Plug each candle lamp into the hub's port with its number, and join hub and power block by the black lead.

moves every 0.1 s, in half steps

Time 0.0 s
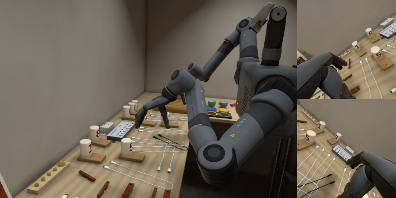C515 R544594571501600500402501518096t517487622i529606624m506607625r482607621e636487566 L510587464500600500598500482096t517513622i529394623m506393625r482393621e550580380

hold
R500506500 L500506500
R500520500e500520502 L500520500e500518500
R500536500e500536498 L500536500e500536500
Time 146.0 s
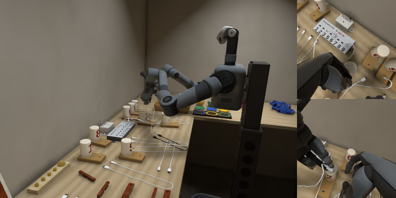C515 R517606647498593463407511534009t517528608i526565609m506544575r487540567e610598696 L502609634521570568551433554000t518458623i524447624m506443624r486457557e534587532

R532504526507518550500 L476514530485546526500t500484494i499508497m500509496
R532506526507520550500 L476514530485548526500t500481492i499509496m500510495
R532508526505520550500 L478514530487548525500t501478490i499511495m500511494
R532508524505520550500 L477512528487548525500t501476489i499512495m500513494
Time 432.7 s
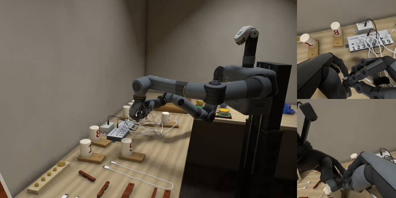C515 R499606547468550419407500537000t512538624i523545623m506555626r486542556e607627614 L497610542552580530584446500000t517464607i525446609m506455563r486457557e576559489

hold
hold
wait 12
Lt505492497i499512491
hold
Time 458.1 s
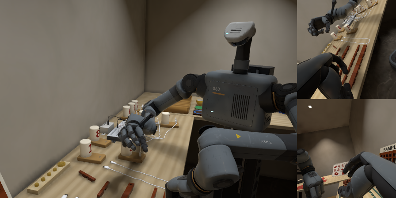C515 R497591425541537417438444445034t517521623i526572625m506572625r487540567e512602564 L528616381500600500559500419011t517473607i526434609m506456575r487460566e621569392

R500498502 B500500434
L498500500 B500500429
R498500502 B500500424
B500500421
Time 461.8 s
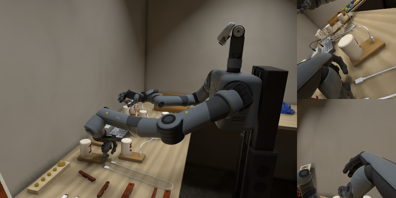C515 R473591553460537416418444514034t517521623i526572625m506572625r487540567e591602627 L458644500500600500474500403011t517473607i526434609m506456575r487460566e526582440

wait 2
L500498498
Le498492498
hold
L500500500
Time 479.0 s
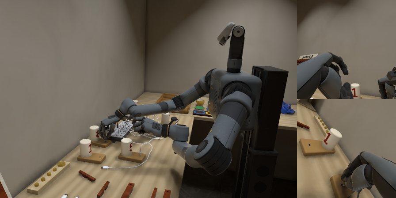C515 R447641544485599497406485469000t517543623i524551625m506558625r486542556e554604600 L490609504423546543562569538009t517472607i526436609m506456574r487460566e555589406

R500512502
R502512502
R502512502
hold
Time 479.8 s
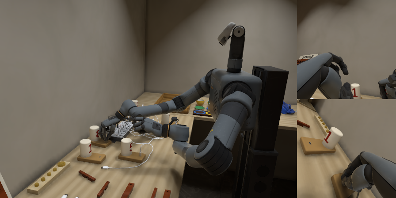C515 R448643544484599497406484469000t517544623i524552625m506558625r486542556e555605600 L490608504422546543562569538009t517472607i526436609m506456574r487460566e555589406

R501528504
hold
hold
hold
R500510502
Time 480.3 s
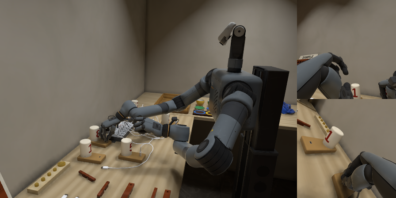C515 R447644544483599496407483469000t517544622i524552625m506558624r486542556e555604600 L490608504422546543562569538009t517472607i526436609m506456574r487460566e555589406

R500500500t503523489i499485494m500486494
R500500500t501508497i500495498m500495498
R500500500t500499500i500501500m500500499
Ri500501500m500501500
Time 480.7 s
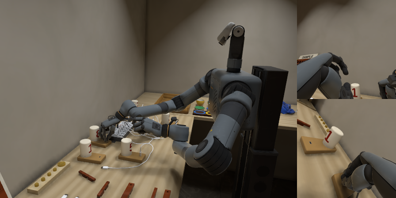C515 R447644544485599497406484469000t517543623i524553625m506559625r486542556e554604600 L490609504423546543562569538009t517472607i526436609m506456574r487460566e555589406

Rt500499500i500501500m500501500
Rt500498500i500502500m500502500
Rt500494500i501508501m500505500r500499502
Rt500487500i501513500m500510499r500499505
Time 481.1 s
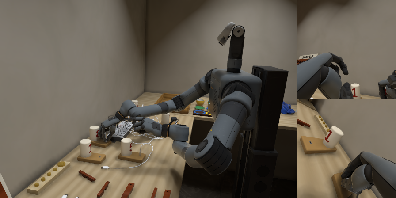C515 R447644544485599497406485469006t517538623i525559626m506564625r487542558e554604600 L489609504423546543562569537009t517472607i526436609m506456574r487460566e555589406

Ri501508499m500508499r500499505
Rm500502500r500499506
R500496500t500498500m500497500r500499505
R500484500m500495501r500499504
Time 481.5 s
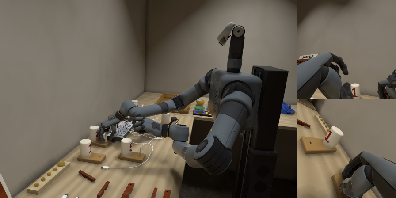C515 R448643544485599497406485469020t517529623i525564625m506567624r487540565e554604600 L490609504423546543562569537009t517472607i526436609m506456574r487460566e555589406

R500468500t500497501i500503500m500499500
R500446502m500501500r500500501
R500434500
R500454500t500499500
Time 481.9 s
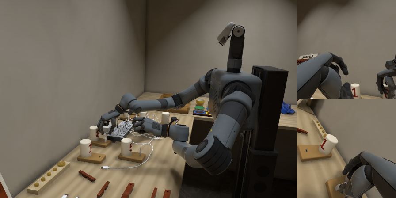C515 R447632544485599497406484469024t517526624i525567625m506567625r487540566e553601602 L490609504423546543562569537009t517472607i526436609m506456574r487460566e555589406

R500482500
hold
hold
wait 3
R502502498
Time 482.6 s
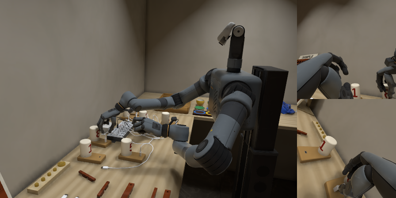C515 R447631544485599497406485469024t517526624i525567625m506567625r487540566e552600602 L490609504423546543562569538009t517472607i526436609m506456574r487460566e555589406

hold
hold
hold
R500484502t500495500i500505500m500505500 L487508495486500493500t500503500i500496500
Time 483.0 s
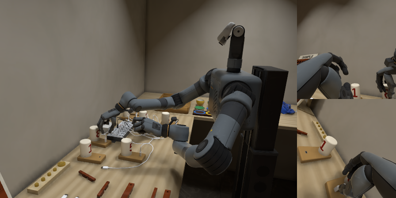C515 R448631544485599497406485469025t517526624i525568625m506567625r487540566e552600602 L489609504423547543562569537009t517472607i526436609m506456574r487460566e555589406

R500468502 L473516490474500483500e487474495
R500458500498500500500 L467518489464498477500e479470498
R504456501494500501500t500499500 L465518489457498475500e475472506
R509456504488500503500 L463518492453498474500e468474511
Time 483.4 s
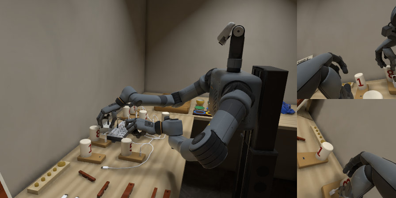C515 R448622544484599494406483469034t517521624i526572625m506572625r487540566e551598604 L482614501432569525574565519014t517475607i526432609m506456574r487460566e551584406

R514464507482500504500 L465518491450496470500e461476519
R519466510477500507500 L466518493448496469500e455478528
R521468510475500508500 L466518495448498469500e453480535
R523470511473500508500 L468518495448498469500e451482540
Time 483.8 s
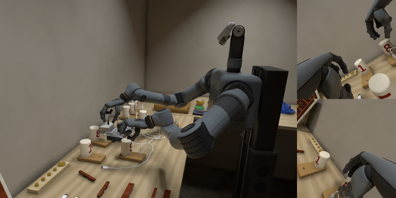C515 R452615546479595477407473473034t517522624i526572625m506572625r487540566e557600608 L475618498451587494587549498014t517475607i526432609m506456574r487460566e542579412

R525472511469500509500 L470518492450502468500e454478541
R525472513467500509500 L470518492462516466500
R527472512465500510500 L469518490473530461500
R529472510465500510500 L468516487478536458500
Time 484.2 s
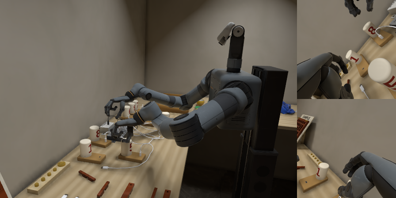C515 R457608548472585455410461482034t517522624i526572625m506572625r487540566e567606613 L469623496472593474594521475014t517475607i526432609m506456574r487460566e536572416

R529474510465500510500 L470518486480536457500
R527476512465500510500 L469518489480536457500
R527476512465500510500 L467520491481538459500
R527476512465500510500 L469520490491544469500
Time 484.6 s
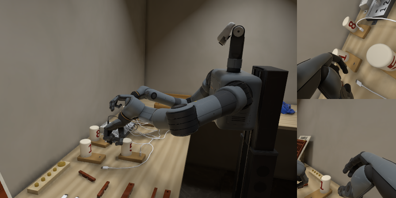C515 R463602550466568435413451494034t517522624i526572625m506572625r487540566e578611614 L462627493493594466585488448014t517475607i526432609m506456574r487460566e532565419

R527476512465500510500 L472520486503548479500
R528474508469500509500 L473520479514552489500
R528474508471500508500 L473522479521554493500
R525476509473500506500 L471526480524552497500e510496488
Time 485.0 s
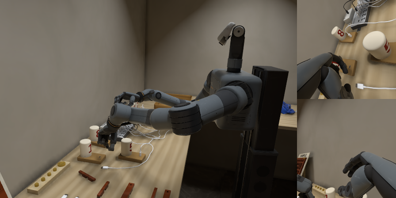C515 R469596552462549422417445506034t517522624i526572625m506572625r487540566e587614615 L456632490490597479557489419014t517475607i526432609m506456574r487460566e534563416

R525476509477500505500 L469528480524550497500e503502497
R523478509481500506500 L469530482520542498500e494512510
R520480508484500503500 L474532485518536498500
R513486505492500502500 L484538491512526499500
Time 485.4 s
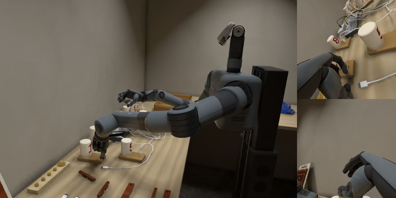C515 R473590553460537416418444514034t517522624i526572625m506572625r487540566e593615615 L450638487488599497531501405014t517475607i526432609m506456574r487460566e533566418

L493544495506516501500
L500532498
hold
L500500502500500500500
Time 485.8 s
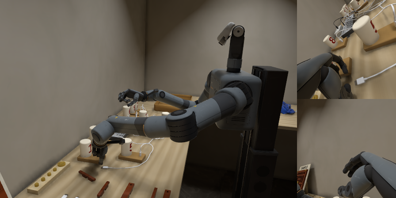C515 R474590553460537416419444514034t517522624i526572625m506572625r487540566e593615615 L449644487488599499527502404014t517475607i526432609m506456574r487460566e532570420

hold
hold
L506516501501502494500
L513532501500504490500
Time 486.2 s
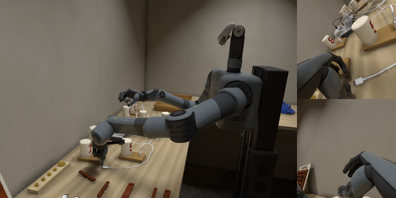C515 R474590553460537416419444514034t517522624i526572625m506572625r487540566e593615615 L451646487491600500526502403014t517475607i526432609m506456574r487460566e532571421

L513538501499504486500
L508534500501504485500
L504530501502504489500
L502522500501502494500
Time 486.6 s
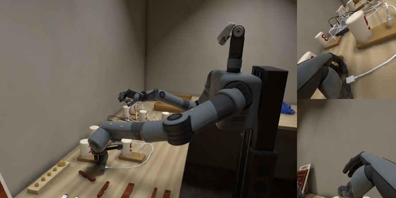C515 R474590553460537416419444514034t517522624i526572625m506572625r487540566e593615615 L452653487499600500523501403014t517475607i526432609m506456574r487460566e530576425

L502512500
Lm500500501
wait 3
L500506500
hold
hold
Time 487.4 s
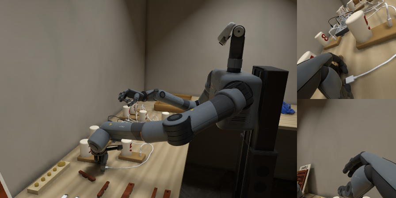C515 R474590553460537416419444514034t517522624i526572625m506572625r487540566e593615615 L452653487499600501523501403014t517475607i526432609m506456575r487460566e530576426

Lt500495500i499505500
hold
Li499505500
L502504500i499505500
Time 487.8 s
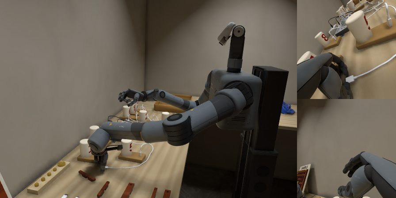C515 R474590553460537416419444514034t517522624i526572625m506572625r487540566e593615615 L452653487499600501523501403007t517470607i525438609m506456575r487460566e530576426

Li499505500
Lt500499500i499505500
Lt500498500i499505500
Lt500497500i499505500
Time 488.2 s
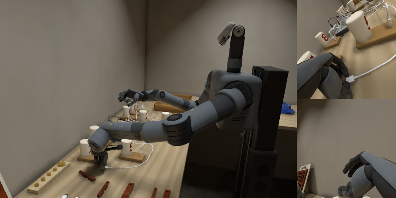C515 R474590553460537416419444514034t517522624i526572625m506572625r487540566e593615615 L452653487500600501523501403003t517469608i525443610m506456575r487460566e530576426

Lt500499499i500502498
L500506498t501495497i500505496m500500497r500500498
Lt502490496i500509494r500500497
Lt502489496m500500497
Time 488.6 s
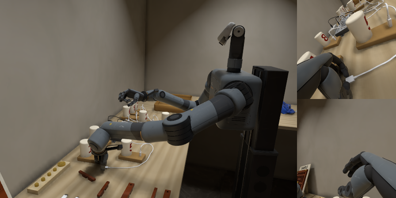C515 R474590553460537416419444514034t517522624i526572625m506572625r487540566e593615615 L452653488500600501523501403003t517469607i525443609m506456573r487460564e530576426

Lt502488495i499511494m500500497r500500497
Lm500500497r500500497
Lm500500497r500500497
Lm500500497r500500497
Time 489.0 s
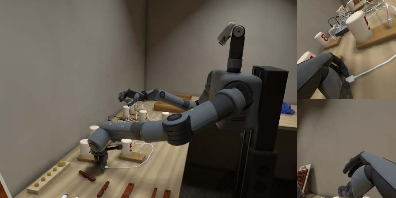C515 R474590553460537416419444514034t517522624i526572625m506572625r487540566e593615615 L452653487500600500523501403003t517469607i525443609m506455570r487460561e530576426

hold
Lm500500497r500499497
hold
Lt501494498i500506497m500500499r500500499
L500504498t500501500i500501500m500500502r500501502
Li500499500m500500502
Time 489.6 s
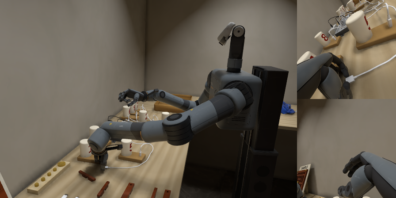C515 R474590553460537416419444514034t517522624i526572625m506572625r487540566e593615615 L452653487500600500523500403003t517469607i525443609m506455567r487459558e530576426

Lt500502500i500498500
Lt500503500i500497500
Lt500503500i500496500
Lt500507501i501491500m500500502r500500503
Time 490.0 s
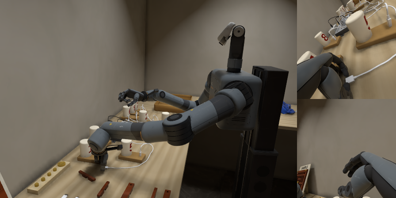C515 R474590553460537416419444514034t517522624i526572625m506572625r487540566e593615615 L452653487500600501523501403008t517472607i525440609m506455569r487460560e530576426

Lt501504500m500500503r500500505
Lt500502500m500500504r500500505
Lt500499500m500500504r500500504
Lt500499500m500500505
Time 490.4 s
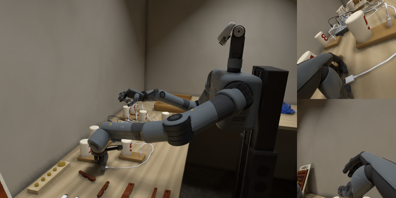C515 R474590553460537416419444514034t517522624i526572625m506572625r487540566e593615615 L453653487500600501523501403015t517476608i526432609m506457572r487460565e530576426

L500504502m500500506
Lm500499506
hold
Lm500498504
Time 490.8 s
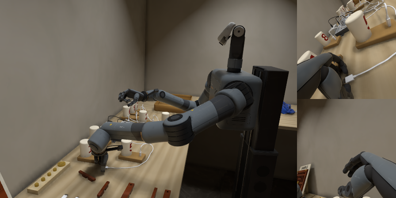C515 R474590553460537416419444514034t517522624i526572625m506572625r487540566e593615615 L453653486500600501523501403013t517475607i526432609m506458577r487460566e531576425

L499506504m500498503
Lm500497501
hold
Lm500498500
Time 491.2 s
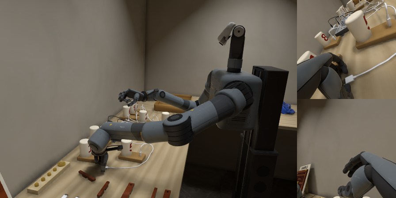C515 R474590553460537416419444514034t517522624i526572625m506572625r487540566e593615615 L453653487499600501523501403014t517475607i526432609m506456578r487460566e530576426

Lt500495500i499505500m500500498
hold
L500504500i499505500m500501498
Li499505500
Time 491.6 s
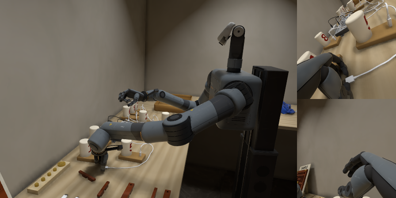C515 R474590554460537416419444514034t517522624i526572625m506572625r487540566e594615615 L452653487500600501523501403008t517471608i525437609m506456576r487460566e530576426

Lt500499500i499505500
Lt500498500i499505500
Lt500497500i499505500
Lt500501500i500501500
Lt501498498i500504497m500500498r500500499
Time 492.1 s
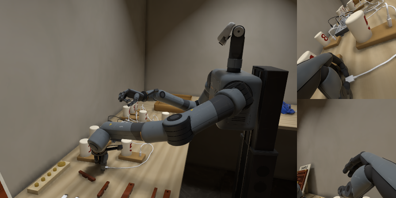C515 R474590553460537416419444514034t517522624i526572625m506572625r487540566e593615615 L452653487500600501523501403003t517469608i525442610m506456575r487460566e530576426

Lm500500497r500499498
L500506498t501496499i500505498m500500497
Lm500500497r500500498
Lt501495499m500500497r500500498
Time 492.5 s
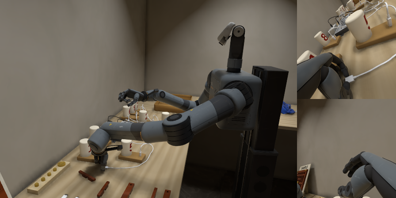C515 R474590553460537416419444514034t517522624i526572625m506572625r487540566e593615615 L452653487500600500523500403004t517470607i525443609m506456572r487459564e530576426

Li500506497r500500497
Lt501494498m500500498
hold
Lt501493498i500508496m500500498r500499498
L500496498
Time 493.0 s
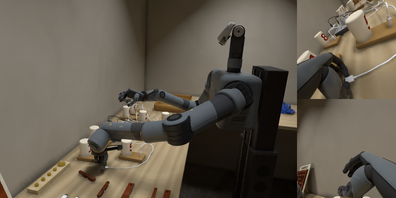C515 R474590553460537416419444514034t517522624i526572625m506572625r487540566e593615615 L452653487500600500523500403003t517469607i525443609m506456568r487459560e530576426

L500482498t501491497i499509495m500500498r500499498
L500458500
L500436500t502489496i499510495m500499498r500500498
L503430503494494499500
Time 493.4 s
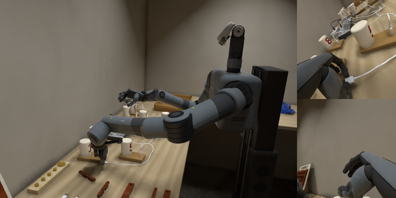C515 R474590553460537416419444514034t517522624i526572625m506572625r487540566e593615615 L452643487500600500524500403003t516469608i525444610m506455566r487458558e531573423

L506442509485484499500t502488495i499511494m500499498r500499498
L510454516477474499500e492446493
L513462522473468498500
L516464527469462499500
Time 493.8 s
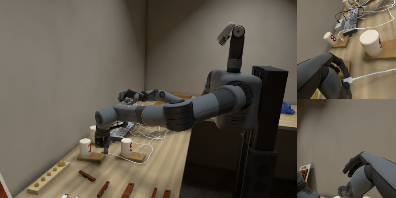C515 R474590553460537416419444514034t517522624i526572625m506572625r487540566e593615615 L455634490503598482542483411003t516469608i525444610m506455565r486457557e530562422

R500500500 L517468531463456498500
L518470533466454502500
L520474533475454508500
L523480530488456519500
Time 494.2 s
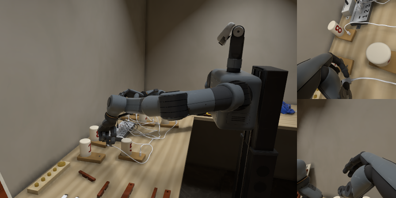C515 R473590553460537416419444514034t517522624i526572625m506572625r487540566e593615615 L459627496509593464570468436003t516469608i525444610m506455565r486457557e526556428

L525480527501458533500
L526482523511460539500
L526482525515462542500
L524482525516462544500
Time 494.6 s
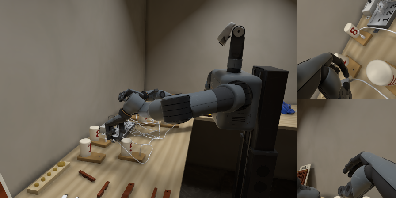C515 R474590553460537416419444514034t517522624i526572625m506572625r487540566e593615615 L464623502491595471591496458003t516469608i525444610m506455565r486457557e528557424

L525484527514460544500
L525486527521464540500t504488495i499511493m500500499
L524484523533476536500e510530490
L525482519540486534500e520530477
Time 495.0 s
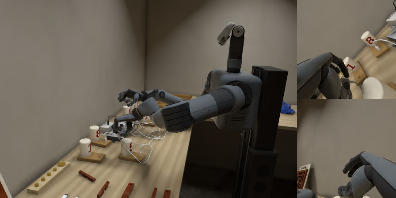C515 R473590553460537416419444514034t517522624i526572625m506572625r487540566e593615615 L468620508468594485594529482003t516469608i525444610m506455564r486457557e529565424

L525484519546492533500e525536474
R507502492 L525484521550494532500e527542475
R517506484 L526484523550494532500t502487495i499512493e525548484
R527508475 L526486525549494534500e523552491
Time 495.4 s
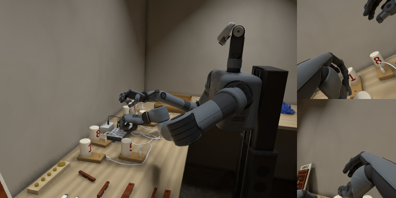C515 R476591551460537416419444514034t517522624i526572625m506572625r487540566e595616614 L473616514446583515584554502000t518461605i524451606m506455564r486457557e534573419

R534508470 L526486525548494532500t499502503i500498503m500501511r500503510e519552502
R524506478 L518492516531496520500t499499503i500499503
Lt500498502
L498502502500500502500t500495500m500500503
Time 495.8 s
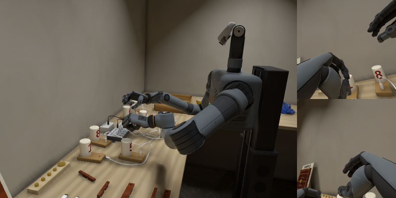C515 R480592547460537416419444514034t517522624i526572625m506572625r487540566e599619610 L476614517436572528577563515000t517461608i524449609m506456574r487460566e537580419

Lt501496498i500504498m500501500r500499500
L498500500t501498498i500503498m500500497r500500497
Lm500500497
L502500500m500500497r500500497
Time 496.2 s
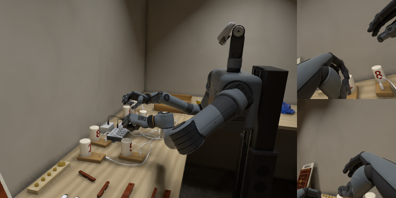C515 R480592548460537416419444514034t517522624i526572625m506572625r487540566e599619610 L476614517436571528576563514000t517461607i524450609m506456572r487460564e536580419

Lm500500497r500500498
Lr500499498
hold
Lm500500499
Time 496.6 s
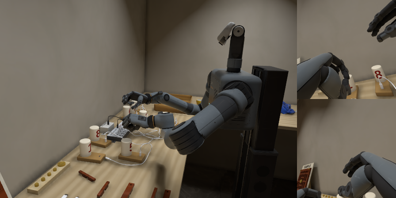C515 R480592548460537416419444514034t517522624i526572625m506572625r487540566e598619610 L476614517436572528576563514000t517461607i524450609m506456569r487459562e537580419

Lt500498499
hold
hold
hold
